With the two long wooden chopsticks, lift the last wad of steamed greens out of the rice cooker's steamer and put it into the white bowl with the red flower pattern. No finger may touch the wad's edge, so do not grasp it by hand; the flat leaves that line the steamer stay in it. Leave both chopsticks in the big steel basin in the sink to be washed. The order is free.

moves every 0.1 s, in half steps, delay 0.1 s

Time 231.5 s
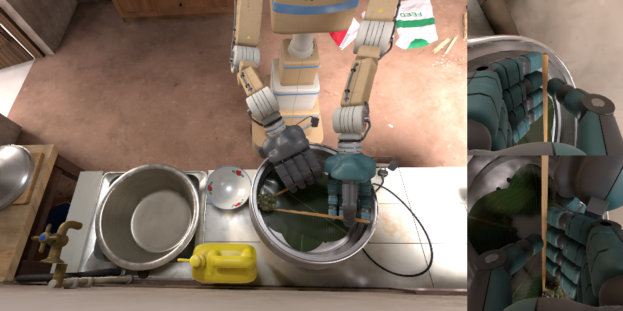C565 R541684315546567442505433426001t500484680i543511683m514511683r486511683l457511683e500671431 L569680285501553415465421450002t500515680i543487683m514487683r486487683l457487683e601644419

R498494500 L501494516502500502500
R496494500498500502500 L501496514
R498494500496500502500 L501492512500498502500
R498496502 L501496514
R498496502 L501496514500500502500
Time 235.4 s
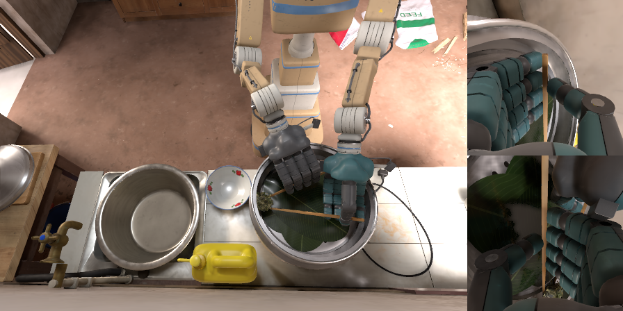C565 R538684314537568437511429430001t500484680i543511683m514511683r486511683l457511683e502672432 L567683286497556417477419446002t500515680i543487683m514487683r486487683l457487683e602645419

hold
hold
R502496504498500502500 L505496514502500502500
R502498504498500504500 L507498515504500504500
R502498504498500504500 L507498515505498506500
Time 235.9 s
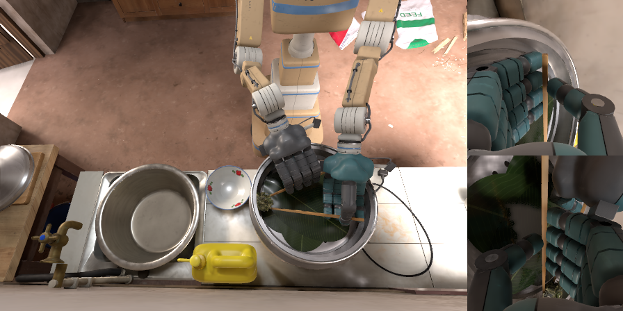C565 R538684314536569437512429430001t500484680i543511683m514511683r486511683l457511683e503673432 L568683287497558418477420445002t500515680i543487683m514487683r486487683l457487683e602645419

R504496504496500504500 L507500515505498506500
R504496502497500506500 L508498517503498506500
R504496502499500506500 L508498517503498506500
R506494503498500504500 L505500516
R504494504496502504500 L505496516502500504500
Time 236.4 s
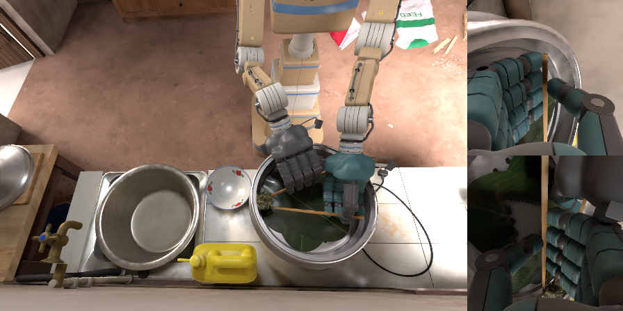C565 R539684314533569435515429432001t500484680i543511683m514511683r486511683l457511683e505673432 L569684288496560420482421442002t500515680i543487683m514487683r486487683l457487683e603646419

R502496504494502505500 L506498518502498504500
R504494504 L507494515502498504500
R504494502496500502500 L505494514
R506492501494500503500 L507492511500498502500
R506494503 L507494513
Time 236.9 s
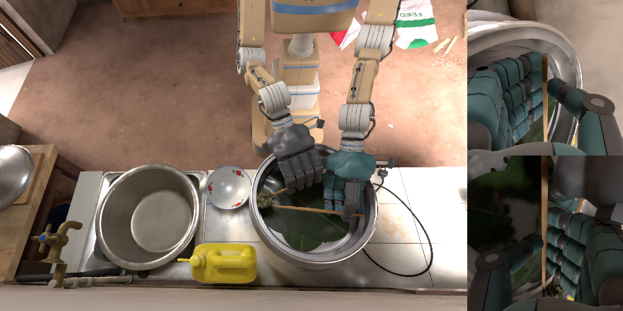C565 R540683313531567432516426434001t500484680i543511683m514511683r486511683l457511683e506675433 L569685290496561421486421440002t500515680i543487683m514487683r486487683l457487683e604649420

R507492505496500500500 L507492513500498502500
R506492503496502500500 L507492511
R506492503496502500500 L507490509498498500500
R506492503 L509492511
R504492504498500500500 L507492511
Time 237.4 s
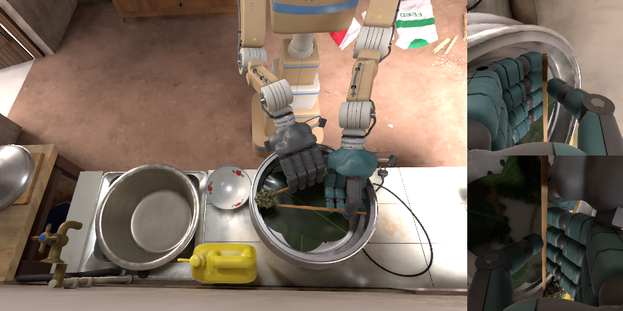C565 R541682314530565430515424436001t500484680i543511683m514511683r486511683l457511683e507676434 L571683291498561421487421440002t500515680i543487683m514487683r486487683l457487683e604652421

R506492503496498498500 L507490509500498500500
R507492505 L507490509
R505494506498500500500 L507488509
R507492505496500500500 L507490509498498500500
R507492505 L507490507
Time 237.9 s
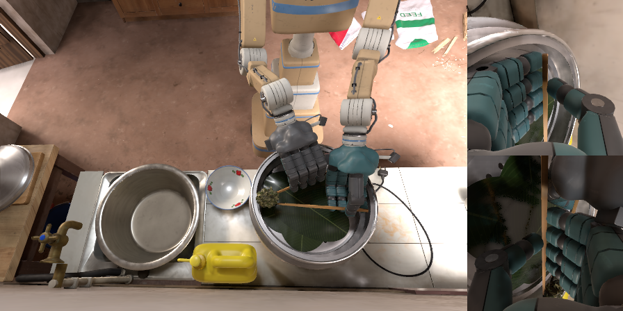C565 R542681314531563428515422439001t500484680i543511683m514511683r486511683l457511683e508677435 L572682292499560420488421440002t500515680i543487683m514487683r486487683l457487683e604654422

R506492503498498498500 L507492507498500500500
R506492503 L507492507t500484493
R504494504498500500500 L507492507
hold
hold
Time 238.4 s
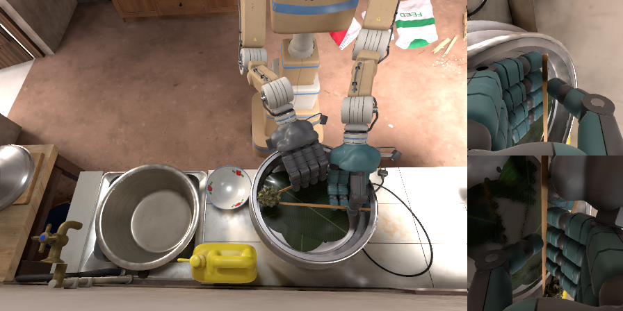C565 R542680314532561427515421440001t500484680i543511683m514511683r486511683l457511683e508678436 L573681293499560420488420441002t500515680i543487683m514487683r486487683l457487683e605655422

hold
R502496504
hold
L502496504
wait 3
R502492504 L503492506
R502480504e499476492 L503480506e499464492
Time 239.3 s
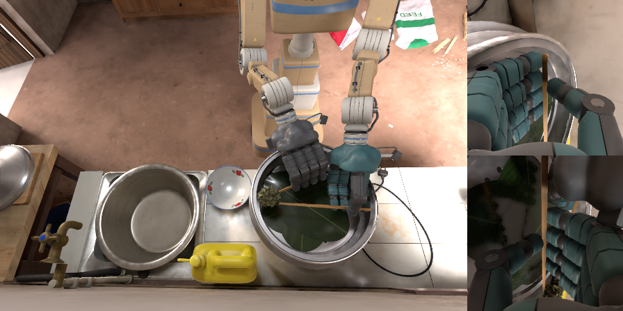C565 R543680314532561428515421440001t500484680i543511683m514511683r486511683l457511683e508678436 L573681292499560420488420441002t500515680i543487683m514487683r486487683l457487683e605654422

R502462502e499456492 L505464506498500500500e499446492
R502448502e499444492 L503448506e497434492
R502444504e499444490 L503444508500500500500e497430490
R502448504e499446490 L503446506e499432488
R502454502e499450492 L503454506e499436490
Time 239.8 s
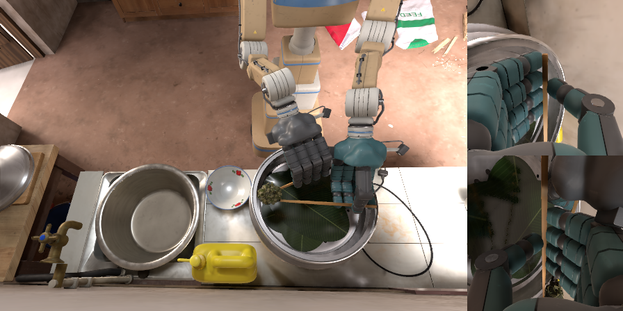C565 R543669314532561427515421440001t500484680i543511683m514511683r486511683l457511683e508666435 L573669292500559419488420441002t500515680i543487683m514487683r486487683l457487683e605643422

R502458502e501450492 L503460506e499438490
R502456504e501450494 L503458506e499438492
R502456504e501450494 L503456506e499436492
R502464504e502452496 L503462508e499438492
R502478504e502464496 L503476508e499448492
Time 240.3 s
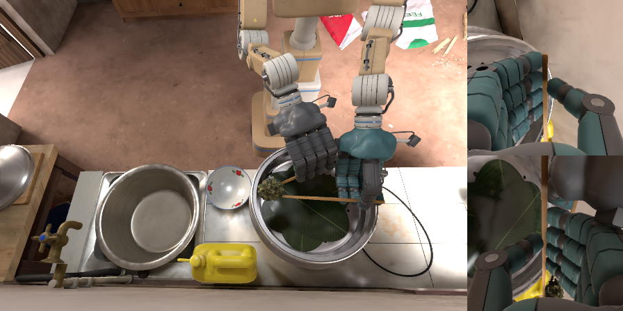C565 R542658314532561427515421440001t500484680i543511683m514511683r486511683l457511683e508655436 L573658292500559420488420441002t500515680i543487683m514487683r486487683l457487683e605631423

hold
hold
hold
hold
hold
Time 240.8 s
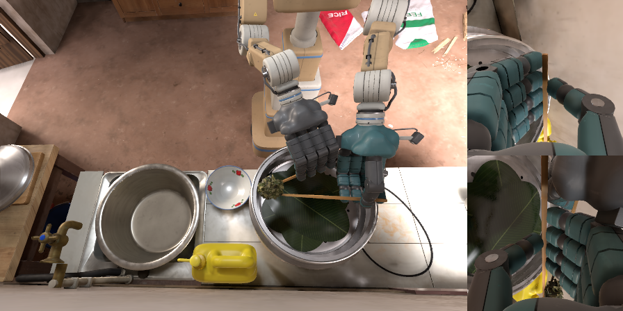C565 R542657314532561428515421440001t500484680i543511683m514511683r486511683l457511683e508654436 L573657292500560420488420441002t500515680i543487683m514487683r486487683l457487683e605630423

R505496506498498500500 L505496508502500500500
R505498508498496500500 L505498510504498502500
R505500510498494500500 L505498512504496502500
R503500510496494500500 L507500515506496499500
R503500512496494498500 L508500517506496501500
